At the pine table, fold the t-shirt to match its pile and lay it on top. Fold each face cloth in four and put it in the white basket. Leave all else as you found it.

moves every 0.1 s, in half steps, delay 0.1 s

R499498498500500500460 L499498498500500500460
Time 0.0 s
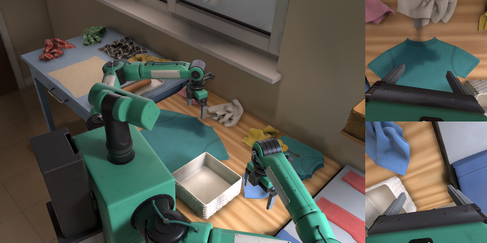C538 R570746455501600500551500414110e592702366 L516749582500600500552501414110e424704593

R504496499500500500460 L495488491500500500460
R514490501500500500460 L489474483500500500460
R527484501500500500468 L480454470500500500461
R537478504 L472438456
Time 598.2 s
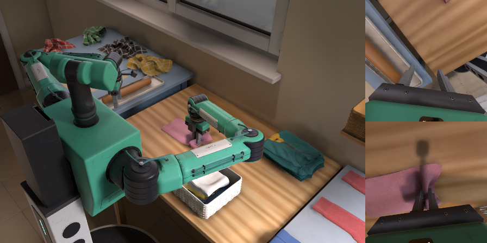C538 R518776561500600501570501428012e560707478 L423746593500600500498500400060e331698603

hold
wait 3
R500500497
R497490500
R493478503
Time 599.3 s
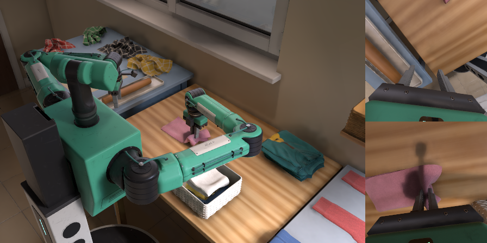C538 R515769563501600499570498428011e558704482 L424746593500600500498500400060e331698603

R478466520494500492500e472472541
R476472522492500491500e465470546
R475476523490500490500e461478550 Le500498500
R473480524490500490500
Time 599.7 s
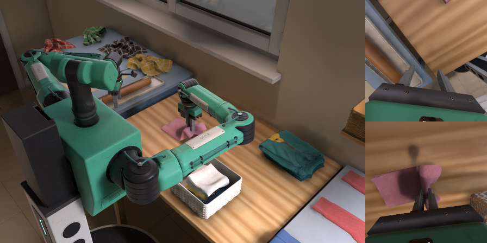C538 R511763568507599493569490429011e552698490 L423746593500600500498500400060e331698603

R472482526491500489500
R476488522492500491500
R481490515494500492500
R491496508
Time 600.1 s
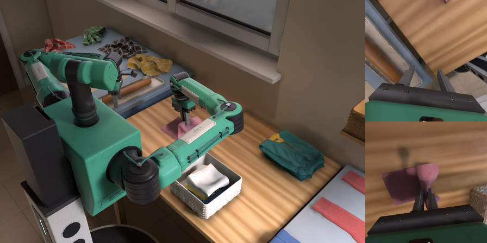C538 R505759574513598486568480430011e543695500 L423746593500600500498500400060e331698603

R496498501500500500495
R500498497500500500495
R500498497500500500495
hold
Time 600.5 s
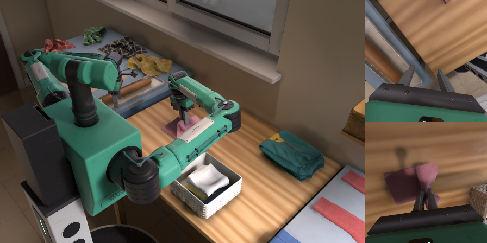C538 R505759575515598485568479430009e541695502 L424746593500600500498500400060e331698603

hold
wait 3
R496502501497498497500
R488504507495498494500
R480508514491498489500
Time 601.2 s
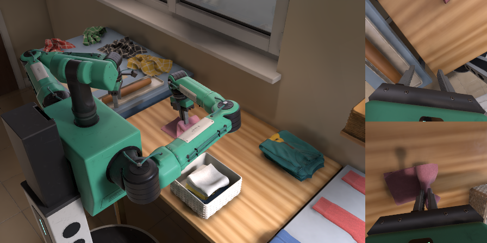C538 R504759575515598484568478430009e541695503 L424746593500600500498500400060e331698603

R477512516489498486500
R475516517487496487500
R480518516487496487500
R481520515489498486500
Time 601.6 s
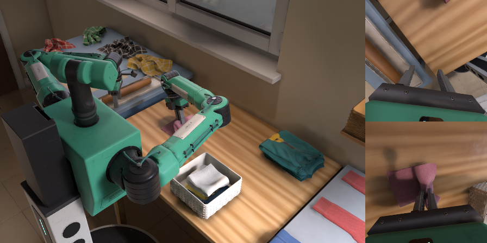C538 R500762579523595477567467434009e531696511 L423746593500600500498500400060e331698603

R483524514490500488500
R483526514491500489500
R483526511492500491500
R488520507495500494500
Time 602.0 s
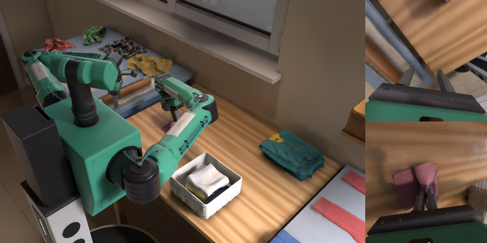C538 R496768582531590469564456437009e520699518 L423746593500600500498500400060e331698603

R493514503
R496508501
hold
hold
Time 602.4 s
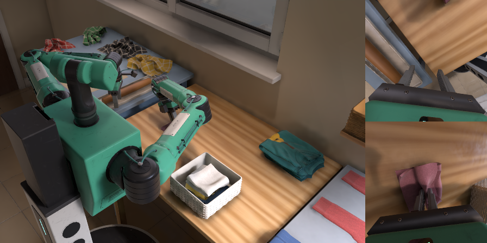C538 R494771584533588467563453438009e515702520 L424746593500600500498500400060e332698603

hold
R500500497500500500521
hold
hold
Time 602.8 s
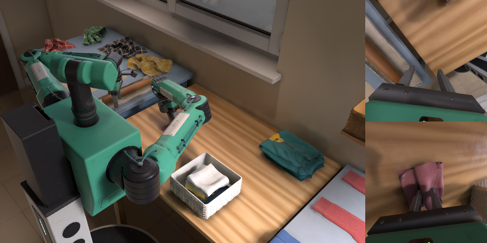C538 R494771584534588467563453438030e515702520 L423746593500600500498500400060e332698603

hold
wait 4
R494498505
R486496511
R475496517
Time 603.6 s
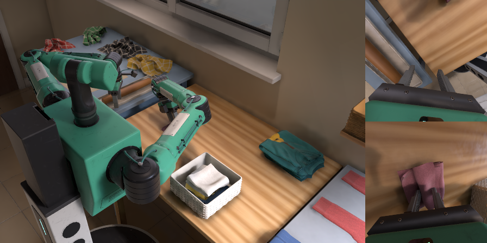C538 R494771584533588467563453438030e514702521 L424746593500600500498500400060e331698603

R472496523503500500500
R469496528507500505500
R469492528510500510500
R473488524514500514500
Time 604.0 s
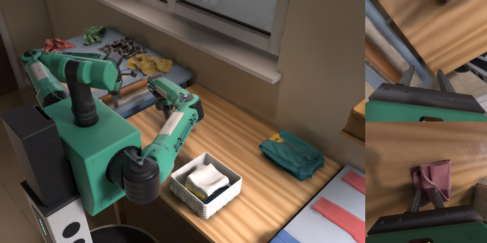C538 R488771590532589468564455438030e507703523 L423746593500600500498500400060e332698603

R480482516515500516500
R488470510515500516500
R492458506515500516500
R496454501515500516500
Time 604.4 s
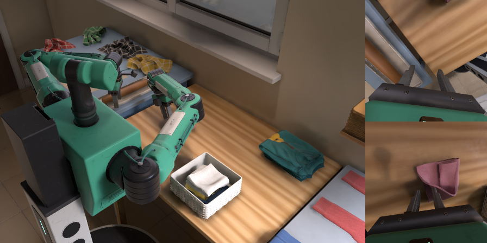C538 R484767594523595478568468434030e510701522 L424746593500600500498500400060e332698603

R500456497514500514500
R508464491513500513500
R515468483510500512500
R521470475509500511500e551496471
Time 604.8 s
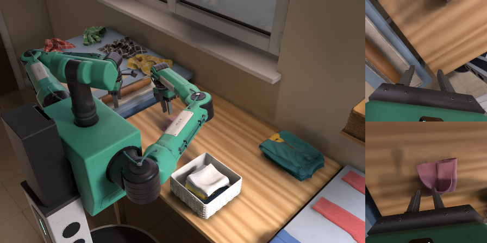C538 R484759594513598488571482431030e519697518 L423746593500600500498500400060e332698603

R526472471508500509500e552500468
R526478471506500508500
R522484477505500506500
R511492486
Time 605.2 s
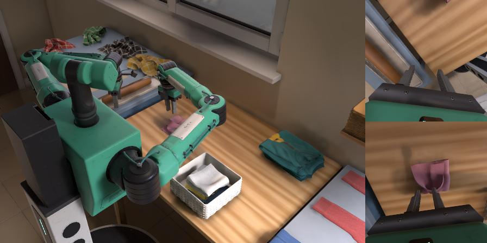C538 R489754589506600494571491431030e530696511 L424746593500600500498500400060e331698603

hold
hold
hold
R511498491501500502470
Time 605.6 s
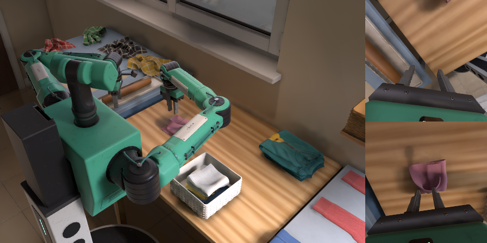C538 R490753588505600495572493431030e533695509 L423746593500600500498500400060e331698603

R523498484505500503500
R538500477508502507500
R544504472508502509500
R544508472508502509500
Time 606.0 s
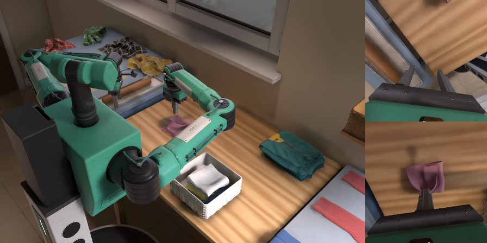C538 R494753585502600498571497430000e538696505 L424746593500600500498500400060e332698603

R539510476509502508500
R535512479509500508500
R532516479508500509500
R529528482508500509500
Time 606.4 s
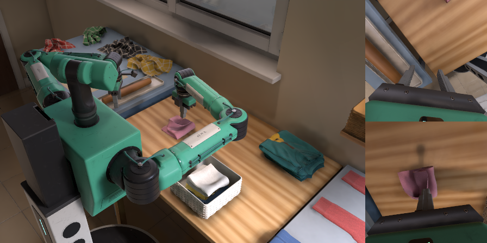C538 R503755581496600504571506430000e548699496 L423746593500600500498500400060e331698603

R523540484506500508500
R515546490507500505500
R506544495
R500536497501500502500
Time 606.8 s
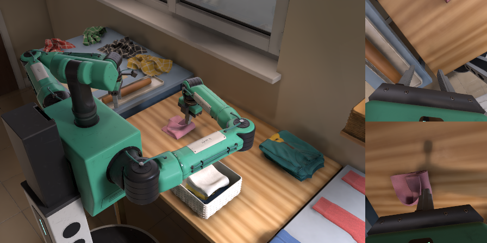C538 R508763578491599509570513430000e553705489 L424746593500600500498500400060e331698603

R499526498
R499514498
hold
hold
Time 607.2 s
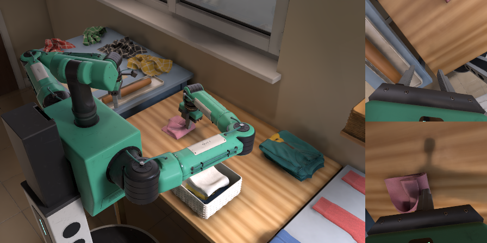C538 R508769578490599509570514430000e553709489 L423746593500600500498500400060e331698603

hold
R492502491501500502500
R482504484503500503500
R476506486505500503500
R472504494
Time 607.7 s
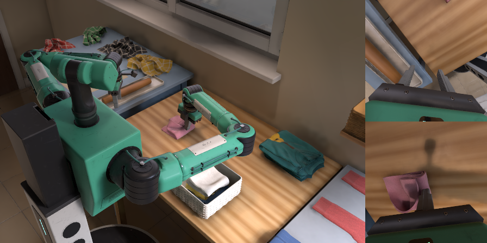C538 R506770577489599510570515430000e553710488 L424746593500600500498500400060e331698603

R469504507
R468500521496500498500
R471498531493500495500
R477494535492500491500
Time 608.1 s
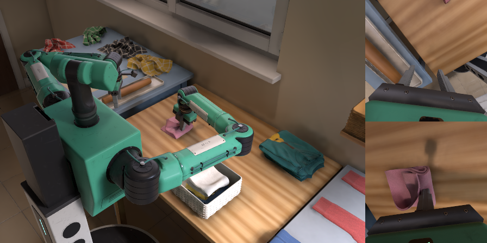C538 R500771578489599511570516430000e551711491 L424746593500600500498500400060e331698603

R482494535490500488500
R486494537486500486500
R487494539485500484500
R487496539486500483500
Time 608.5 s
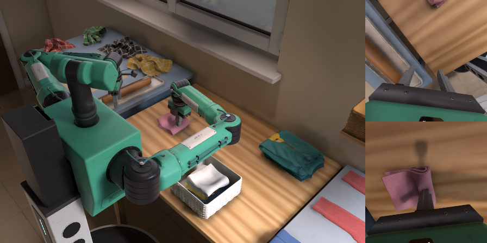C538 R496770586497600503571504429000e541708503 L424746593500600500498500400060e331698603

R489498540485500481500
R487498539486500483500
R486490530490500488500
R487480519
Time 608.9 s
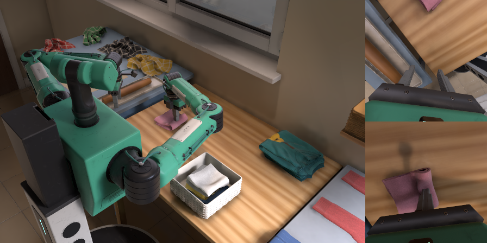C538 R493770595508599491570488430000e525705515 L423746593500600500498500400060e331698603

R492468509503500500500
R494460502505500503500
R498458494506500508500
R497460487506500508500
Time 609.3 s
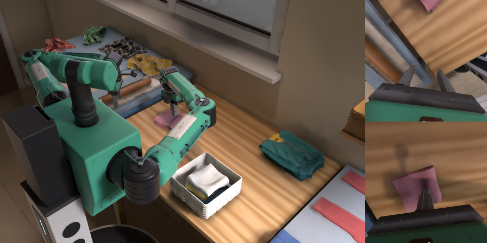C538 R491765598510599490570486430000e521702517 L424746593500600500498500400060e332698603

R501462476508500507500
R499466470508500507500
R504472471505500506500
R504478476504500505500
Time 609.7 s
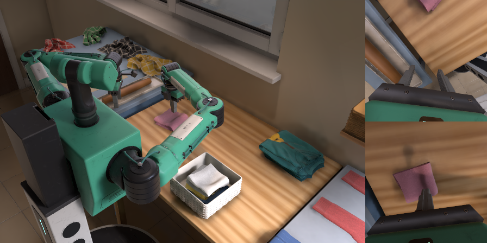C538 R491757594505600496571494429000e529699512 L423746593500600500498500400060e331698603

R500488484
hold
hold
hold
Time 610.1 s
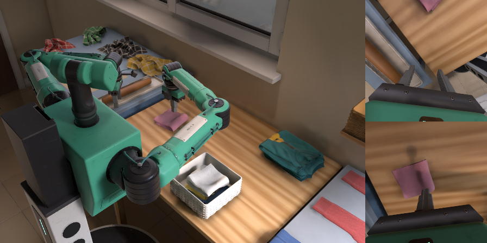C538 R491754591503600498571496429000e532698510 L423746593500600500498500400060e331698603

hold
hold
R502504499501498502540
R504512502504496505540
R507520502505494506540
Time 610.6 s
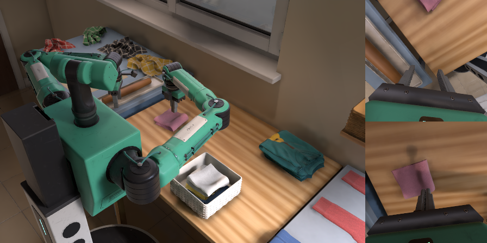C538 R492755591502600498571497430012e532698510 L423746593500600500498500400060e331698603

R508526501505492506523
R507530502506490508500
R508530504506490508500
R508528504508490507500
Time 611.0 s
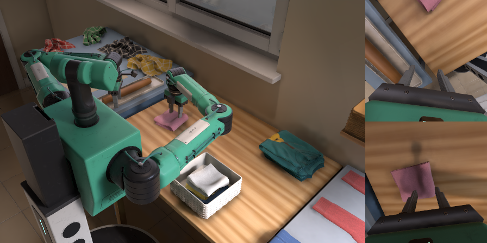C538 R493761592497600502576504435046e535702508 L424746593500600500498500400060e331698603

R508528504508492507500
R504524502505492506500
R504516502504494505500
hold
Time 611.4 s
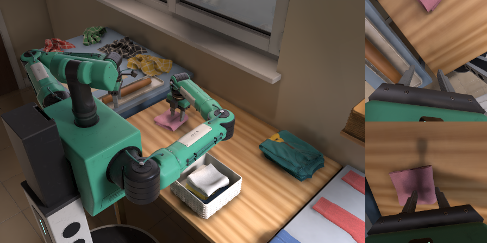C538 R494767594492600505579510440046e537707506 L424746593500600500498500400060e331698603

hold
R500498497
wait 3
R500502497
R500510497
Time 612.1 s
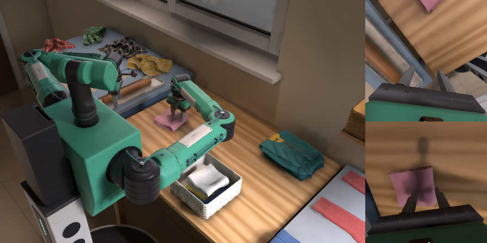C538 R495768594492599506579510440046e537708506 L423746593500600500498500400060e331698603

R500518497
R500522497
R499524498
R497524497
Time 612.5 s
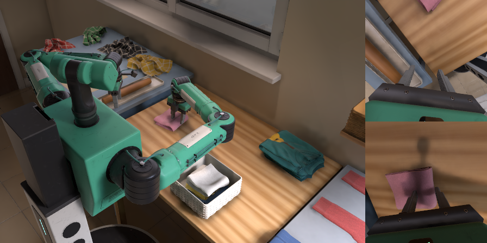C538 R495772594492599506579510440046e537710506 L424746593500600500498500400060e331698603

R497520497
R500514497
hold
hold
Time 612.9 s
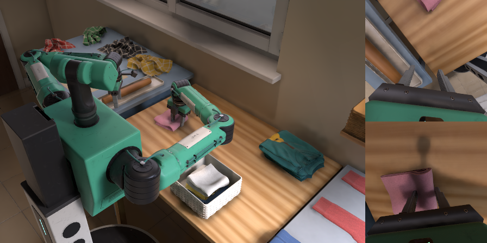C538 R495775594491599506579511440046e537712505 L424746593500600500498500400060e331698603

hold
R500508497499500498490
R500508497499500498490
R502508496499500498490
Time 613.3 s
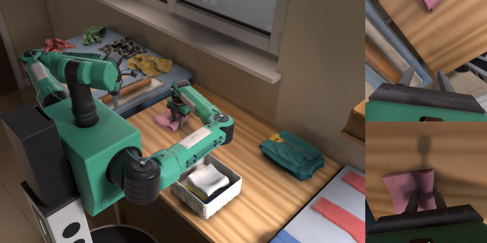C538 R495775594491599507579511440037e537712505 L423746593500600500498500400060e331698603

R503508495499500498490
R503508495499500498490
R503508495499500498490
R503508495499500498490
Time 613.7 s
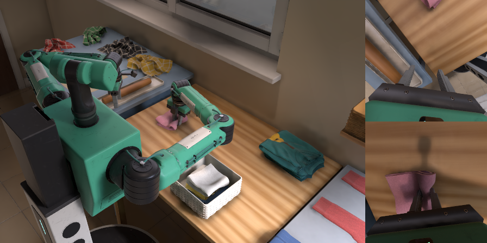C538 R494775594491599507580512440021e537712505 L423746593500600500498500400060e331698603

R503508495497500497490
R503510495497500497491
R503510495497500500491
R503510495497500500492
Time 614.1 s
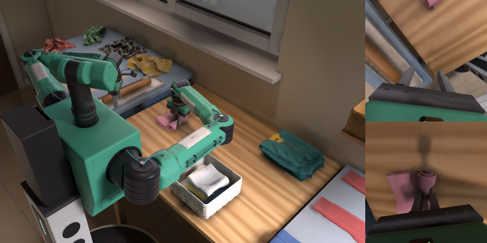C538 R494775594491599507580512441016e537712505 L423746593500600500498500400060e331698603

R503510495497500497492
R503508495497500497493
hold
hold
hold
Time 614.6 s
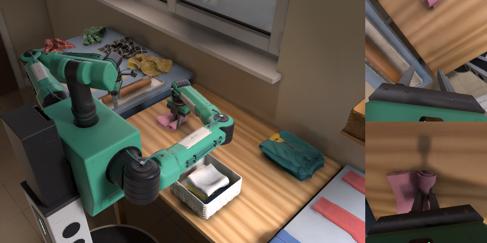C538 R494775594491599507580512441015e537712505 L423746593500600500498500400060e332698603

R502496496
R499482498496502495500
R496462501
R493444501496500495500
R495434497496504495500
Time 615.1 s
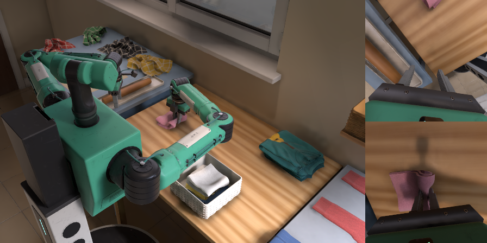C538 R494771595492600505579509440015e536710507 L424746593500600500498500400060e331698603

R498434494496510495500
R501434489496516495500
R501432486496518495500
R502432480496520495500
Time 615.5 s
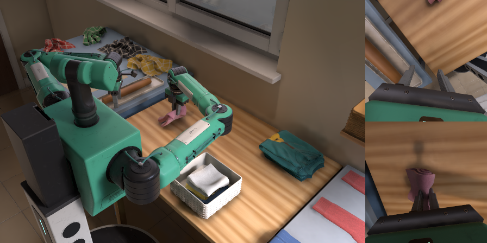C538 R493758594496600503576505435014e535702508 L424746593500600500498500400060e331698603

R502436477495520497500
R504444476495520497500
R504452476497522497500
R505460475497530497500
